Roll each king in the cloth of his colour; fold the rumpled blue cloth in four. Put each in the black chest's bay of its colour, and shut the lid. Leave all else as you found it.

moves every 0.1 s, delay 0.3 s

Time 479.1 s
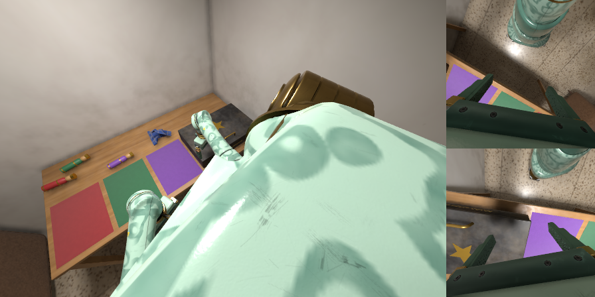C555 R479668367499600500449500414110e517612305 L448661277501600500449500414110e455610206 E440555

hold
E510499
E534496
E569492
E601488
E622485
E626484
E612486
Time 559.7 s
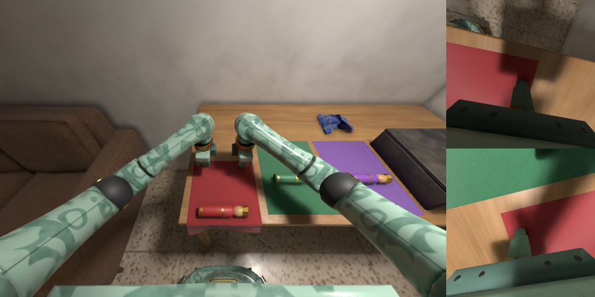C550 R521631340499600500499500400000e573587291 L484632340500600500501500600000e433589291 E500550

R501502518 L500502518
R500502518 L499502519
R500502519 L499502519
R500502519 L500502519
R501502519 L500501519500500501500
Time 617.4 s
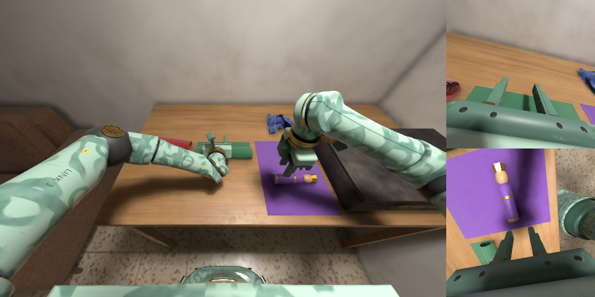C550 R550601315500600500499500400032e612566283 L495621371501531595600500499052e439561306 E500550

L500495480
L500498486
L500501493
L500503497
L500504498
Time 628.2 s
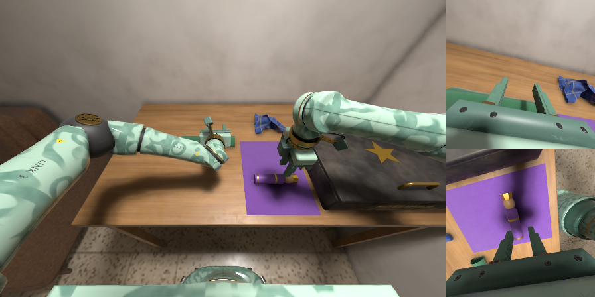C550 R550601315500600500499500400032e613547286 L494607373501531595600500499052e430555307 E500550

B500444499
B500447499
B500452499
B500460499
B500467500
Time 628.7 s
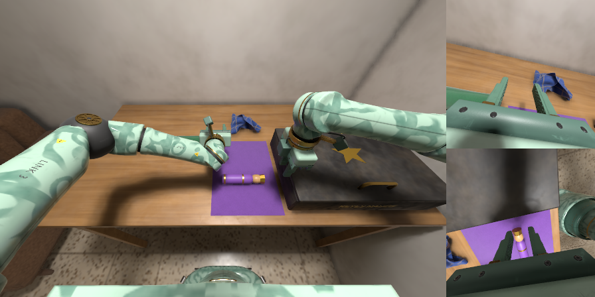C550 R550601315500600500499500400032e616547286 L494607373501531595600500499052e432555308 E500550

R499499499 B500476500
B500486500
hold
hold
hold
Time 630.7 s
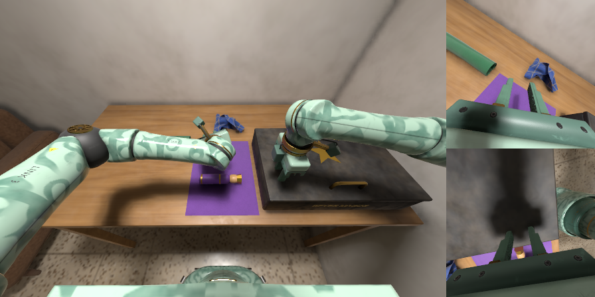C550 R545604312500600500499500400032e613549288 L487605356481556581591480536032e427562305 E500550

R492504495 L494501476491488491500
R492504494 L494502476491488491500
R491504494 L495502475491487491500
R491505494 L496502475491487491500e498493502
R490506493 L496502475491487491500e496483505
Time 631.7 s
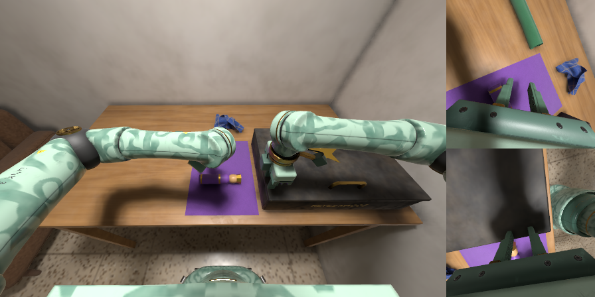C550 R536607307500600500500500400031e607551293 L482607330475586545555474579032e423560305 E500550

hold
R506500504500500500500
hold
hold
R497498499 L499500496497496495500e494505497
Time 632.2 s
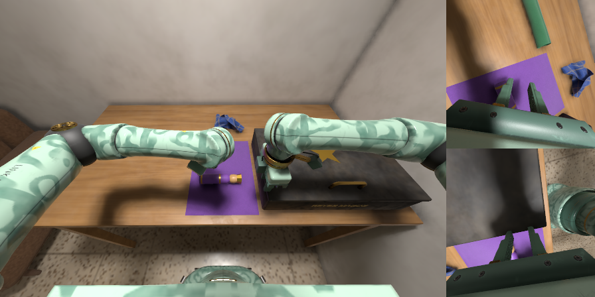C550 R534607306501600500500500400032e605551294 L481608329475586544555475580032e423559305 E500550

R494496499 L498501493494492491500e489506495
R491495499500500501500 L497502490493490489500
R491496498 L497502487493489489500
R490498497 L499502484493489489500
R489498496 L499502482492489489500
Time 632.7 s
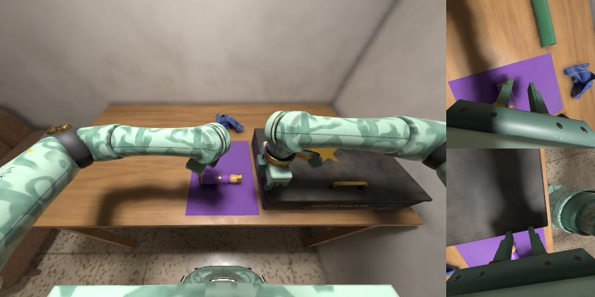C550 R534606307501600500500500400032e605550294 L481608327480590538547475585032e421560304 E500550

R488498495 L499502481492490489500
R488499495 L500502479492490489500
R487499494 L501502478493490489500
R487500494500500501500 L501503477493490490500
R484504490 L500505471492491494500e492508493
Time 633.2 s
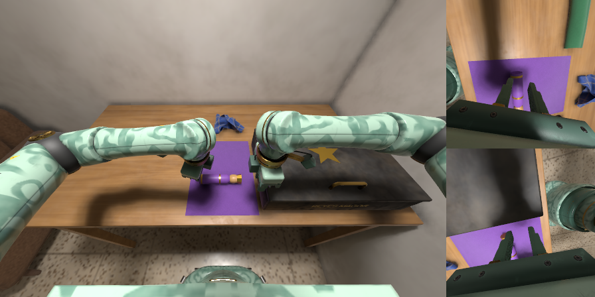C550 R528605305500600500500500400032e600549298 L481609317494598521522481596032e413562301 E500550

R483509486 L500508466491492498500
R485513485 L501511466490493500500
R488516486 L502513469490493500500
R493518491 L501514480
R498518495 L500514491498499500500
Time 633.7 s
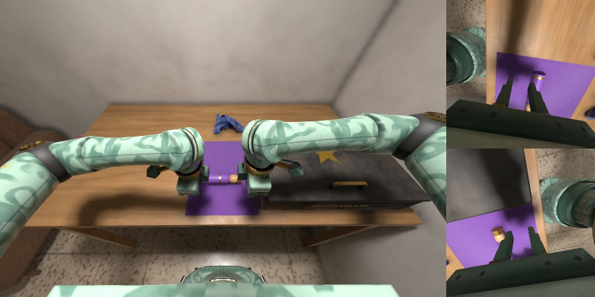C550 R521607300499600500500500400032e594550300 L481612304501600508506492600032e409565298 E500550

R500518498 L500514497
R500518499e500518495 L500514498
R500519499 L500515498
R500520499 L500516499
R501520499 L500516499
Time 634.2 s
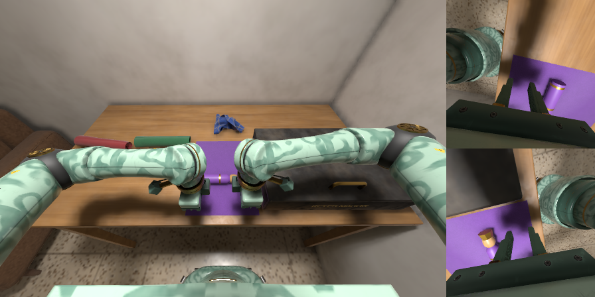C550 R518617297499600500500500400032e591557300 L481619296501600500500500600032e409569296 E500550

R500519499 L501515499e501514492
R500512499 L500509499
hold
R500500500
hold
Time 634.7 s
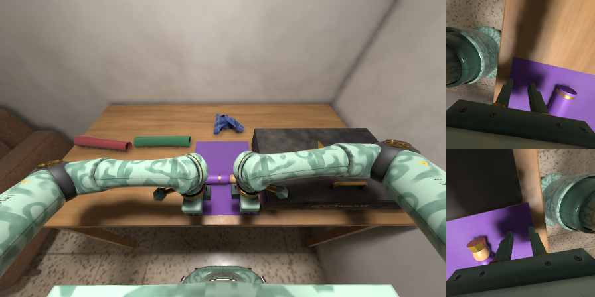C550 R518627297499600500500500400032e591567297 L481627296501600500501500600032e409577292 E500550

hold
hold
L501499500
hold
hold
L500500500
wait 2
R500502499 L500503499
R500505499 L500506499
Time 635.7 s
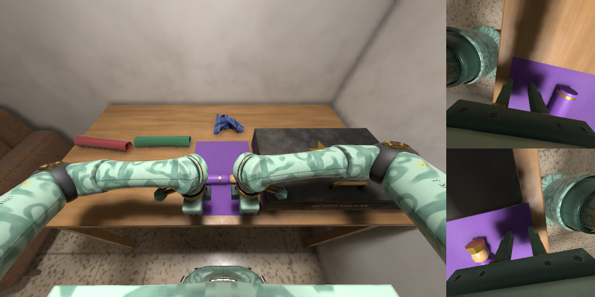C550 R518628297499600500500500400032e591567297 L481628296501600500501500600032e409576292 E500550

R500507498500500499500 L500507498500500501500
R499506498 L500507498
R499506498 L500507499
R500506498 L500506499
R500504499 L500503499
R500502499500500500497 L500502499499500500500
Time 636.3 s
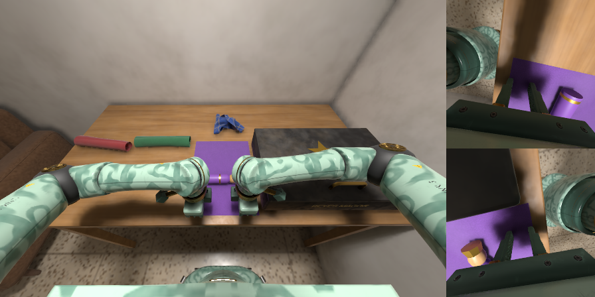C550 R518630296500600500500500400032e590568297 L481630296500600500501500600032e410578292 E500550

hold
hold
hold
hold
R500502500501501500497 L500502500500499500497
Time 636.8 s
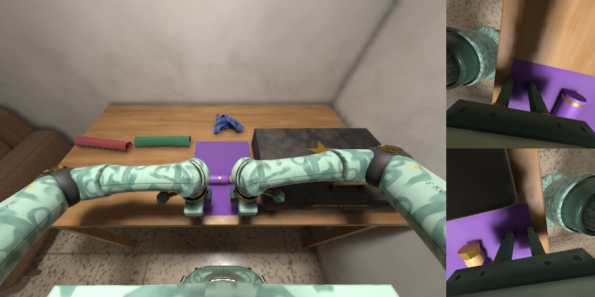C550 R518631296500600500500500400029e590569297 L481632296500600500501500600031e410579291 E500550

R500502501
R501502503500500499497 L499502503501500500497
R500502505 L499502505
R500502506500500500497 L499502505500500500497
R501502506 L500502505
R501502505501500500497 L500502505501500501497
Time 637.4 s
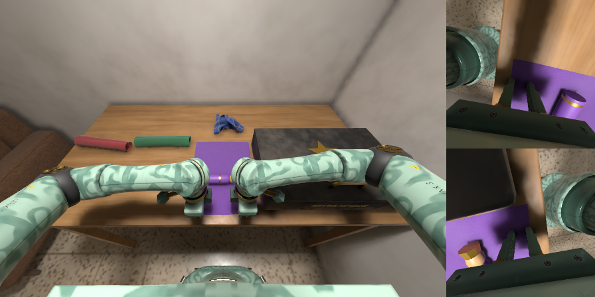C550 R518631296500600500499500400023e589569297 L481632296500600500500500600026e410579291 E500550

L500502504
R500502502500500500497 L499502502501500500497
hold
R501502501500500500497 L499502501500500500497
hold
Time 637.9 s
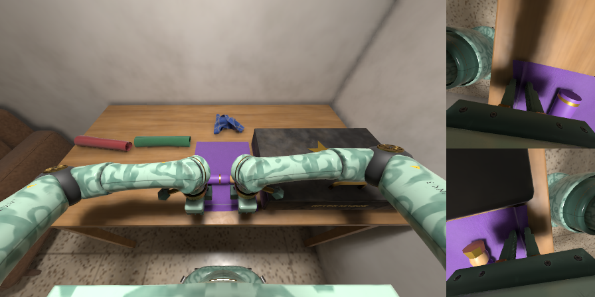C550 R518631298500600500500500400018e589569297 L481632298500600500501500600020e410579292 E500550

R501502500501501499497 L500502501500499501497
hold
R500502500500500500497 L499502500500500500497
hold
L499502500501500500497
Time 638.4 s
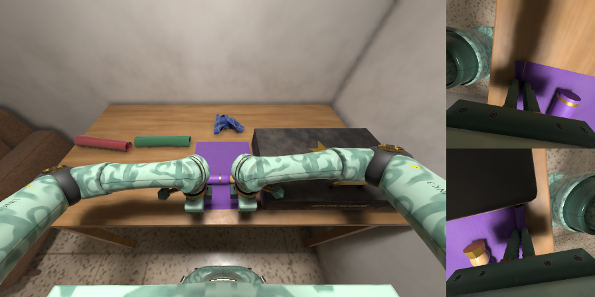C550 R518631299500600500499500400007e590569297 L481632298500600499500501600012e410579292 E500550

hold
hold
R501502501500500500497 L500502500500500500497
hold
hold
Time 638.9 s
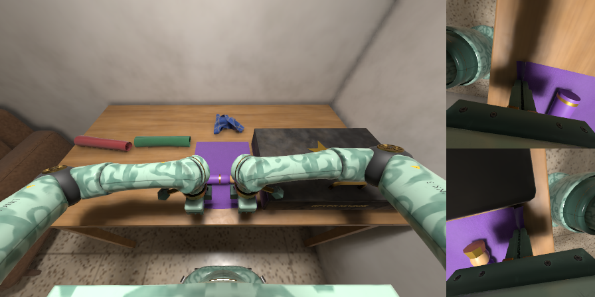C550 R518631299500600500500500400002e589569297 L481632298500600500500500600002e410579291 E500550

hold
R500495501 L499495501
R500489502 L499489503
R500485504 L500484505
R500484505 L500483505
R500482508 L500483507
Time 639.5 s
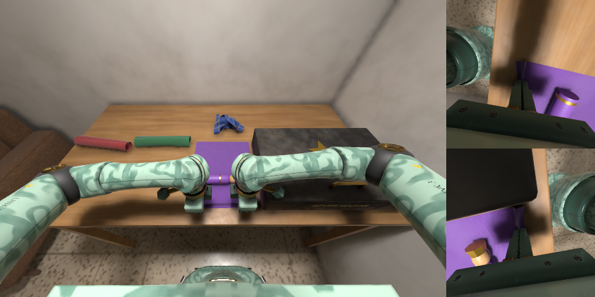C550 R518630299500600500500500400002e590568297 L481630298500600500500500600002e410578291 E500550

R500482511 L500483510
R500483513 L500483513e502490506
R500485514 L500484515
R500486515 L500487516
R500488517 L500489517500500501500
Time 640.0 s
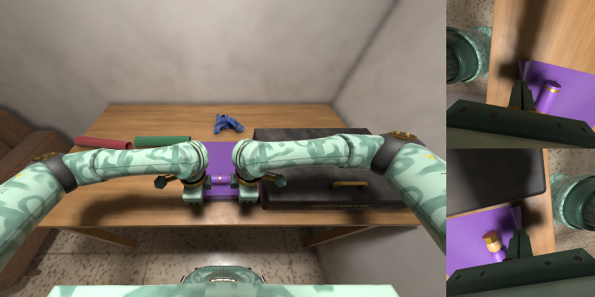C550 R518621303500600500500500400002e590562299 L481622303500600500500500600002e410572295 E500550

R500491518 L500491518
R500494518e497499501 L500493518500500500500
R500497520e497502501 L500497519
R500500521e496502501 L500500521
R500502522e495502501 L500502523
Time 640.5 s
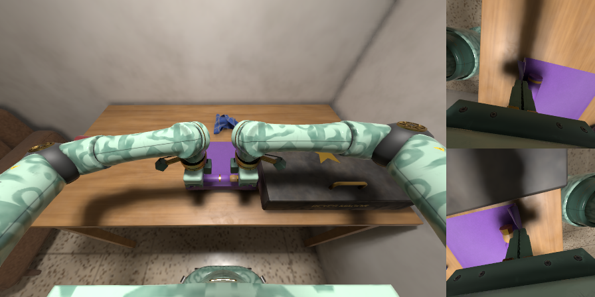C550 R518615312500600500500500400002e589557301 L481616312499600500500500600002e411567298 E500550

R500503522e494503501 L499503522
R500505522e493505501 L499504522
R500506523 L500506522
R501506523 L500507523
R501507522 L500506522
